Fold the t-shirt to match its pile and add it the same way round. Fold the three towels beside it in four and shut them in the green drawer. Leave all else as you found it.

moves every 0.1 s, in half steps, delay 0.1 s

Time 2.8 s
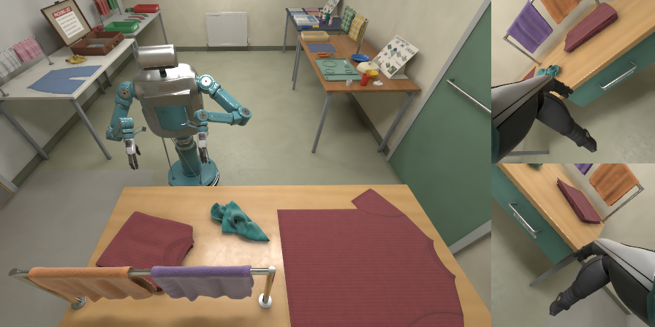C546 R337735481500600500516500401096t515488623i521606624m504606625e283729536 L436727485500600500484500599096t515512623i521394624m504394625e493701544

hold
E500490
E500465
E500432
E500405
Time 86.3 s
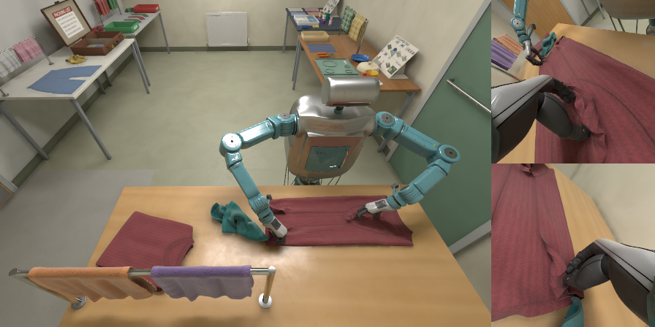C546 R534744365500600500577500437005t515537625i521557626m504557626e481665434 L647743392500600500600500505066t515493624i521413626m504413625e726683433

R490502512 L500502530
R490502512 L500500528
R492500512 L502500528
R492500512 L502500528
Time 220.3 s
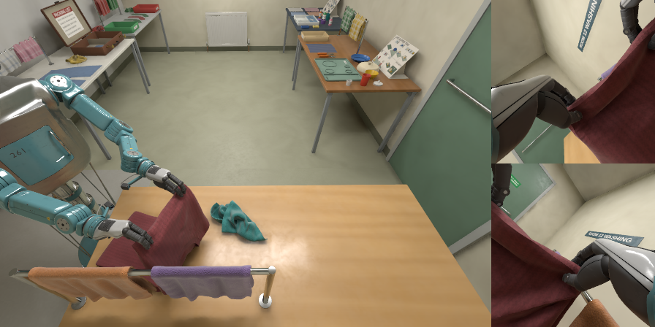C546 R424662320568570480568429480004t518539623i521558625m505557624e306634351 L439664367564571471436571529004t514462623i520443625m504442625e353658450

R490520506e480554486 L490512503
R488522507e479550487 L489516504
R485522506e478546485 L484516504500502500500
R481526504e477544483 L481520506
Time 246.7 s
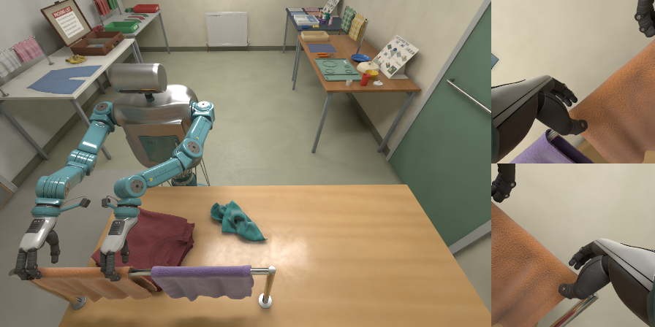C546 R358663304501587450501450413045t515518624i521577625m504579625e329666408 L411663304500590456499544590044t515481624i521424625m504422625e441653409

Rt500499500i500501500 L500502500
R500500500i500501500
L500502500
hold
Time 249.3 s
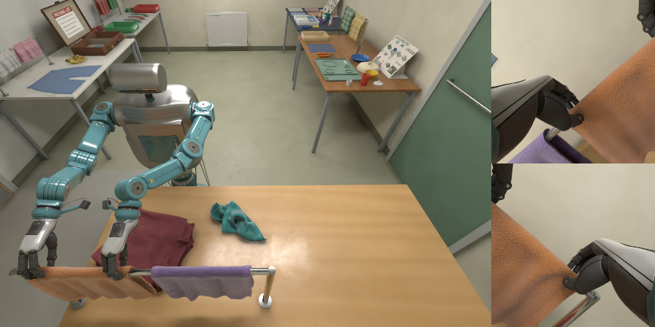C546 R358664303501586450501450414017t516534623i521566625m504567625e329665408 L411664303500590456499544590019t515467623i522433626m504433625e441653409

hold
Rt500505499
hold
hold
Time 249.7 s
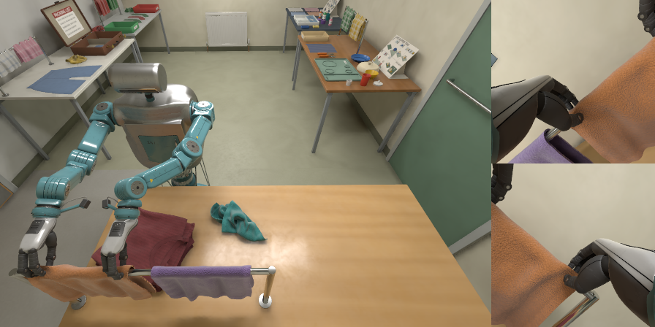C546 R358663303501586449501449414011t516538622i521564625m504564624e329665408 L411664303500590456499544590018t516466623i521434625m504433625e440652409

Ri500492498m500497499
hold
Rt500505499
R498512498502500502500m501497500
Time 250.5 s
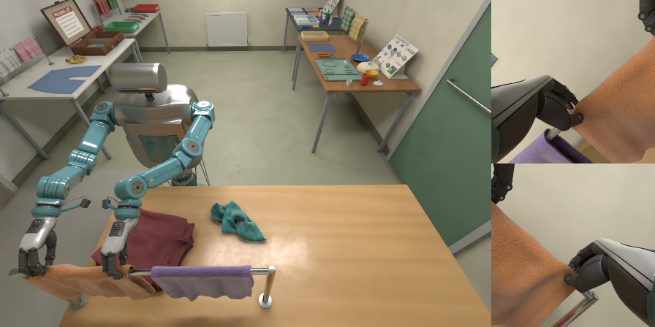C546 R358663304500586449501449414008t516540622i521562625m504563624e329665408 L411664303500590456499544590017t516466623i521434625m504433625e440652409

Rt501507498i500491498 Lt501491497
R498512498t501507498m500496499 L500504500t501490497i500510497m501506498
L500502500t501489497
R498510498t501508498i499490497m500495499
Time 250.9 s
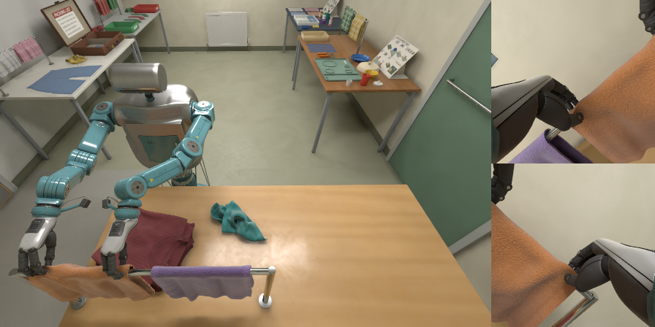C546 R358662304500586449501449414006t516541622i521561625m504562625e329665408 L411663304500590456499544590016t516465623i521435625m504434625e441652409

R498510500 L500502500
R498508500t501508497m500494498 L500502500
Rt501509497i499490497 Li499508498m500505499
R498506500 L500504500i499508498
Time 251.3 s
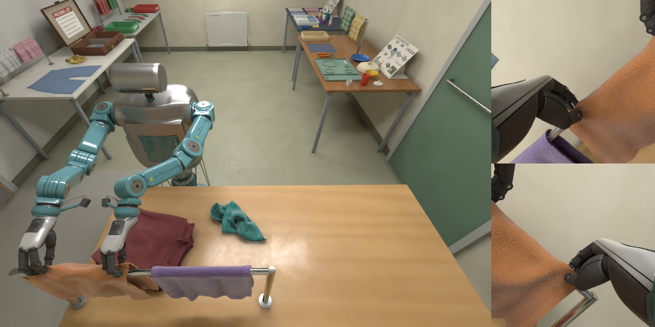C546 R358662304500586449501449414005t516541623i521560625m504562625e329665408 L411663304500590456499544590009t516461622i521437624m504436624e441652409

Rm501494498 L500502500t500494498
R498504500 L502502500i500508498m500505499
R498504502 L502502502t500494498i500508498
R498502502i500490496m500494498 L502500502t500493498
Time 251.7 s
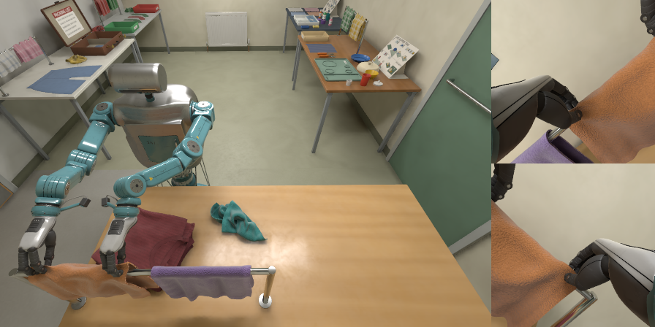C546 R358662304500586449501449414004t516541623i520559625m504561625e329665408 L411662304500590456499544590007t516460622i521439624m504437625e441652409

R498502502 L500500502m500504499
R498500502 L500500502i500508498m500504499
R500500502t501510496 L500500502t500493498m500504499
R500500502i500491497 L502500502i500508498
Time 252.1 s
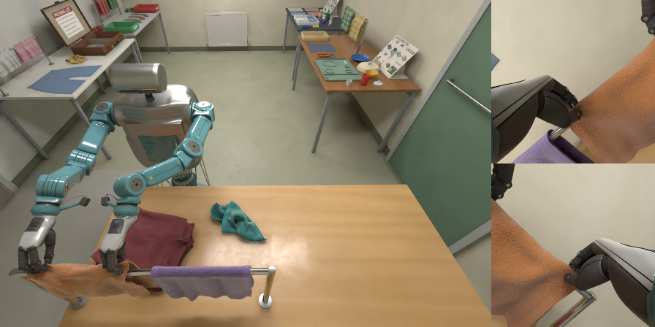C546 R358662305500586450501450414003t516541623i521558625m504559624e329665408 L411661304500590456499544590004t517459622i521440625m504440624e442652409

R500500502 L502500502m500503499
R498498502 L500498500t500492497i499509497m500503499
R498498502 L500498500
R500498502 L500498502m500503499
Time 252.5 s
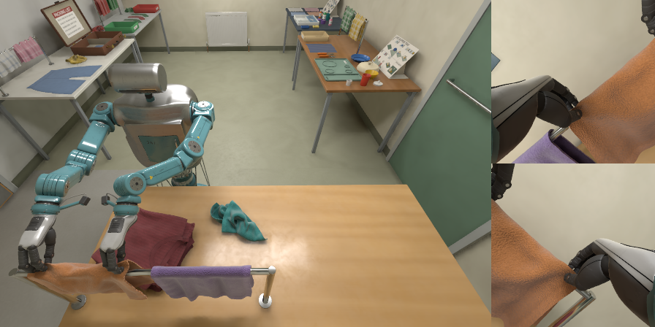C546 R358661305500587450501450413003t516541623i521558625m504559624e328665408 L411661305500590457499543590003t517459622i521441625m504441624e442652409

R500498502 L502496502
R500496502 L500496502
R500496502i499491497 L500496502m500503499
R500496502 L500496502
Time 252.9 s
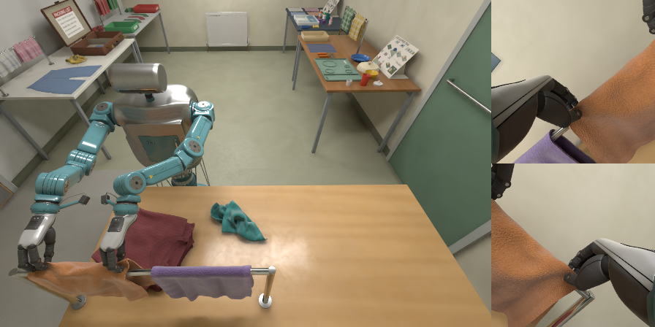C546 R358661305500587450501450413002t516541623i521558625m504559624e328665408 L411660305500590457499543590003t516459622i521441625m504441624e442652409

R500496502m500496499 L500496502
R500496502 L500496502
L500496502
Rt501511496
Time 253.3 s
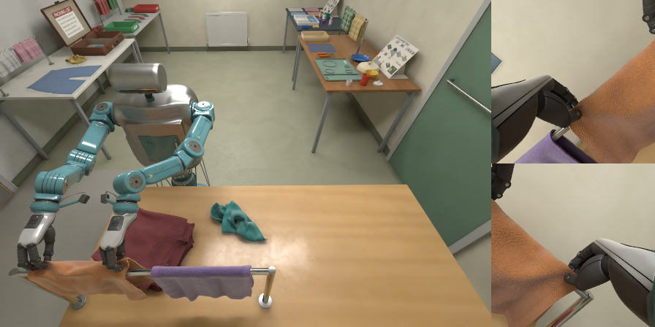C546 R358660306500587450501450413002t516540623i521557625m504558624e328665408 L411660306500590457499543590003t516459622i521441625m504442624e443652409

hold
hold
hold
hold
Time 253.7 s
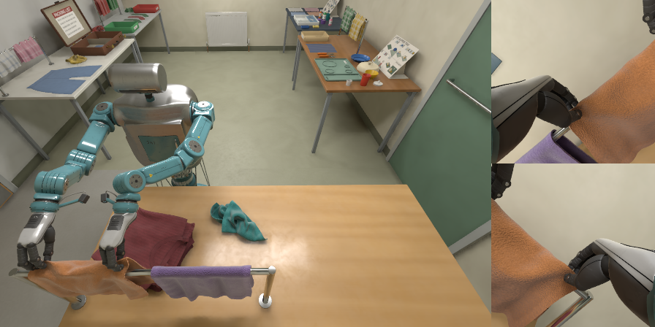C546 R358660306500587450501450413002t516540623i521557625m504558625e328665408 L411659306500590457499543590003t516459622i521441625m504442624e443652409

hold
hold
hold
hold
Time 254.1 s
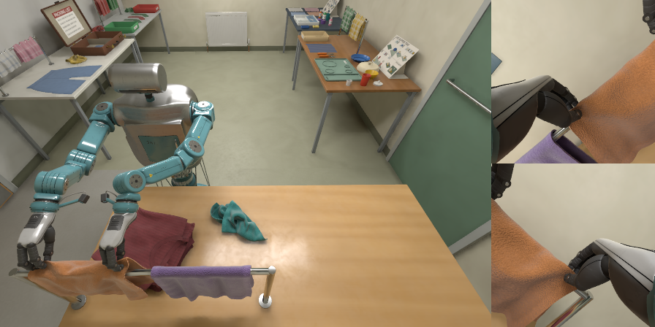C546 R358660306500587450501450413002t516540623i521557625m504558625e328665408 L411659306500590457499543590003t516459622i521441625m504442624e443652409

hold
hold
hold
hold
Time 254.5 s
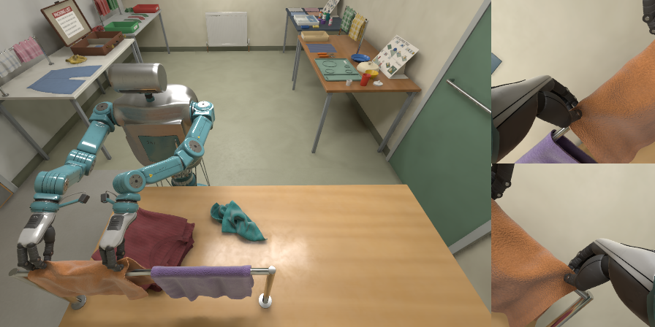C546 R358660306500587450501450413002t516540623i521557625m504558625e328665408 L411659306500590457499543590003t516459622i521441625m504442624e443652409

hold
hold
hold
hold
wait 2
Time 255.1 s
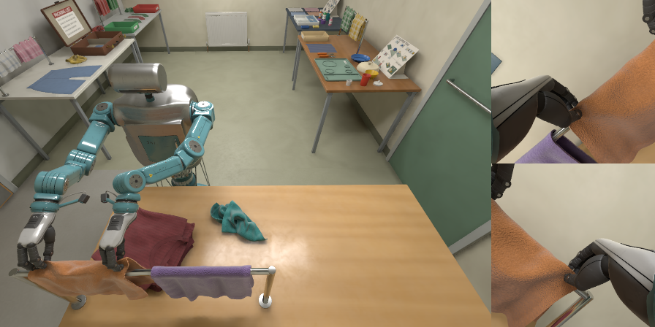C546 R358660306500587450501450413002t516540623i521557625m504558625e328665408 L411659306500590457499543590003t516459622i521441625m504442624e443652409

hold
hold
hold
hold
hold
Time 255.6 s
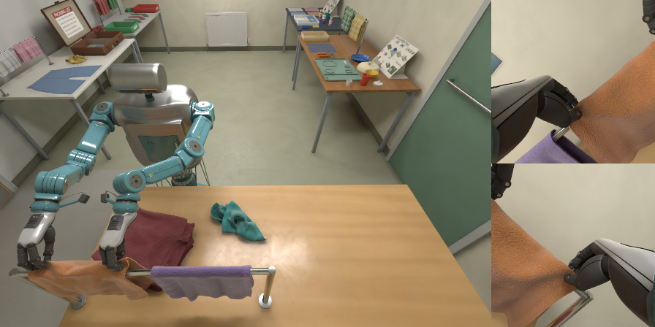C546 R358660306500587450501450413002t516540623i521557625m504558625e328665408 L411659306500590457499543590003t516459622i521441625m504442624e443652409

hold
hold
hold
R500488504t501513495i499490496m501496498 L500490502498500500500t501490497i500510497m500504499
R500478506498500500500t501514494i499489496m501495498 L500480504496500500500t501488495i500511496
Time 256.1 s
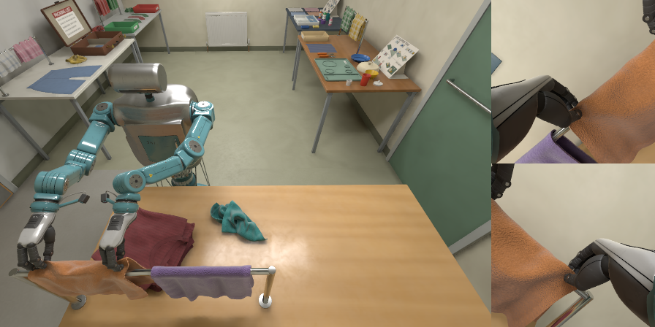C546 R358660306500587450501450413002t516540623i521557625m504558625e328665408 L411659306500590457499543590003t516459622i521441625m504442624e443652409

R500468508496500500500t501515494 L500468508496500500500m500504498
R500462510496500500500m500495498 L500460512494500500500t501487495i499512496m500505498
R500454512496500498500i500489496 L498454514494500500500
R500452514496500498500 L500454516494500500500
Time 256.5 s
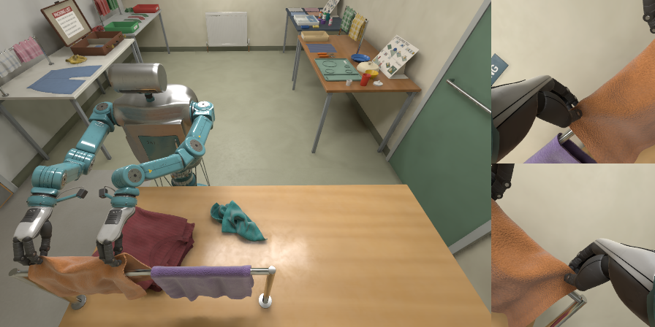C546 R358652308500585448501448415002t516540623i520557625m504558624e328662408 L411652307500588453499547588002t517459622i521441625m504442624e445650409

R500450516496500500500 L500452516492500500500
R500450518496500500500 L500452518492500500500t501486495
R500452518494500500500 L498452518492500500500
R500452518494500500500 L500452520492500500500
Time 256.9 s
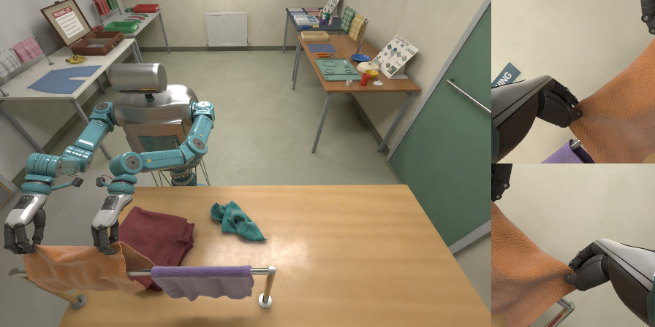C546 R358641311501584445501445416002t516540623i521557625m504558625e327659407 L410641311500586448499552586002t517459623i521441625m504443625e447648409

R500450520494500500500 L500450522492500500500m501505498e514480500
R500446522494500500500 L500448522492500500500i499513495
R500444524494500500500 L500444524492500500500
R500442526494500500500 L500444524492500500500
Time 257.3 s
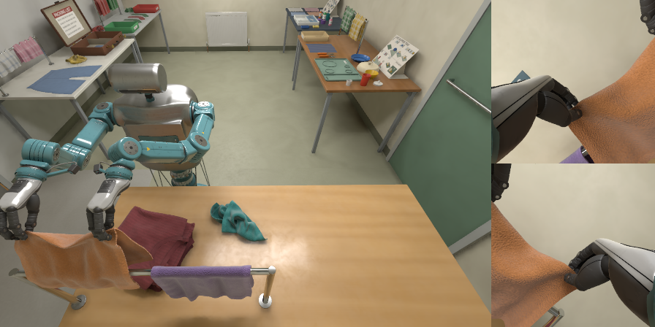C546 R358630315501581441501441419002t516541623i521557625m504558625e327655407 L410630315501582443499557582002t517458623i521441625m504442625e450644410

R500444528492500500500 L500444526492500500500
R500448530492500500500 L500448528492500500500
R498452530494500500500 L500452530492500500500
R500458530494500500500e488484502 L500458532492500500500
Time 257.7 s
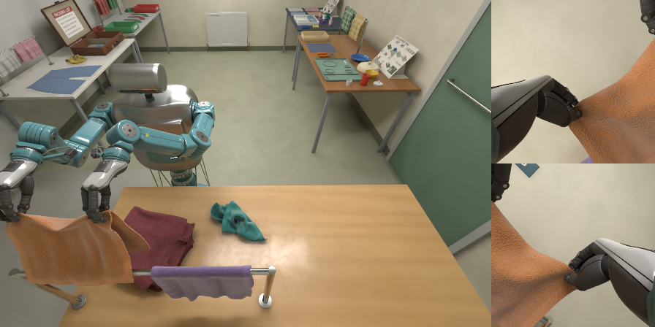C546 R358620321501578437501437422002t516541623i521557625m504558625e326652407 L410620320501579439499561579002t517458623i521441625m504442625e451642410

R500470530494500500500i499488495e480490502 L500470534492500500500
R500480530494500500500e474494502 L500480534492498500500
R502490532496498500500e466498504 L500492538494496500500
R500498534498494500500e462500504 L499500542498494500500
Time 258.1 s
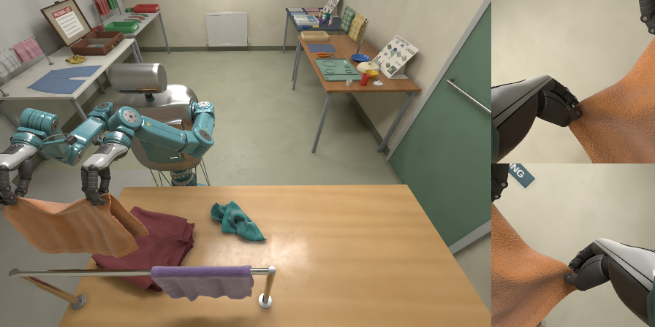C546 R358612327501575434501434425001t516541623i520557625m504558625e323649408 L410613327501575434499566575002t517458623i521441625m504442625e454641411

R500504538500492500500e466508504 L501502548500492500500
R501506540500490500500e476514502 L499504554500492500500
R501506540500490500500 L501506556500490500500
R502506538500490500500 L503506556500490498500
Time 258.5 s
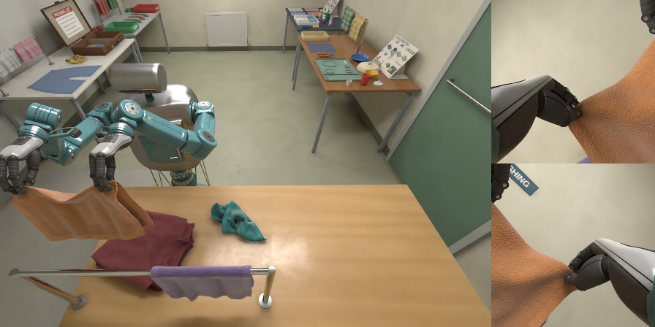C546 R358613336505574433505433426001t516541623i520557625m504558625e315652408 L410613339505574433494567574002t517458623i521441625m504442625e457643411

R504508532502492500500 L501508554502490498500e514488504
R506508526502492500500 L501508548502490500500e518482506
R508510518502490502500 L503510542502490502500m500506497e510486504
R508512510502488502500 L502512538504488502500e500490502
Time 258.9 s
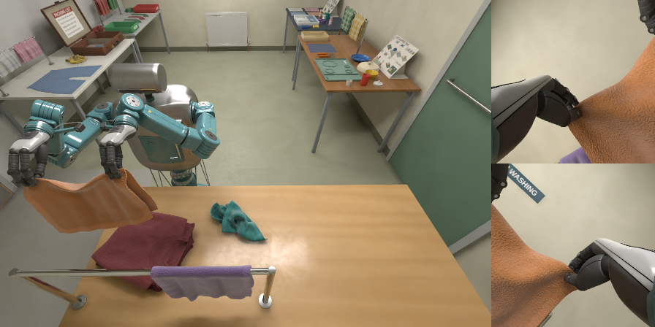C546 R359615343510574434510433426001t516541623i520557625m504557625e312655409 L411615350510574433489567573002t516458623i521441625m504442625e460641411

R506516506504486500500 L500516534504488500500
R506520506504486500500 L500520534504488500500
R508526506504488502500 L500526534504488502500e502492502
R510530506504488502500 L500530532504488502500e518462512
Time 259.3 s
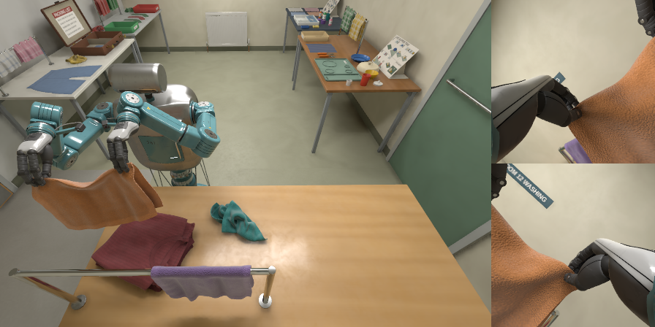C546 R361619345515576437518435426001t516541623i520557625m504557624e311658409 L412619358515576436482565573002t516458623i521441625m504442625e460640412

R510534504504486500500e496514500 L502534532506486500500e534432526
R510540504504486500500e492532504 L504538530506486500500e532422532
R508544504504488502500 L504544528506486502500t501486494e520430532
R508548504504488502500 L504548526506488504500e512444528
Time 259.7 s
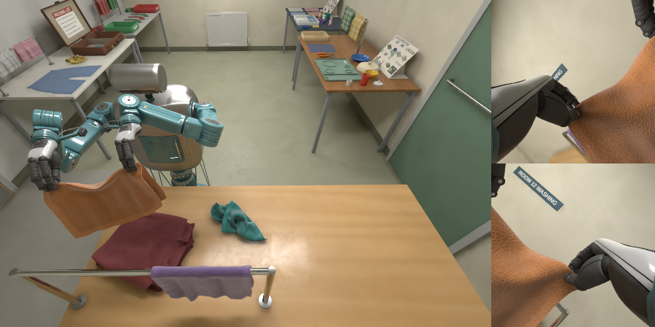C546 R363625346520578440525437426001t516541623i520557625m504557624e309663410 L412626364520577440475564573002t516458623i521441625m504442625e465629416

R510552504504486502500 L502550524504488502500e504454524
R512554502504486500500 L502554522504486502500e494460520
R512558502504488500500 L502558520506486502500e488470514
R510560502504488502500 L502558520506488502500e484480508
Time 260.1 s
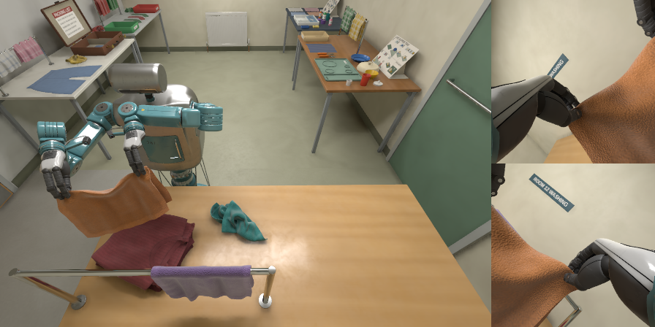C546 R366638347525580445534440428001t516541623i520557625m504557624e307673412 L413638370525580445466561572002t516458623i521441625m504442625e465617422

R510558502504488502500 L502556516504488502500e482484506
R510552502504490500500 L502552512504490502500e480488504
R508542500504492500500 L500542508504492500500e482490502
R506532500502492502500 L500530506502494500500e484488504
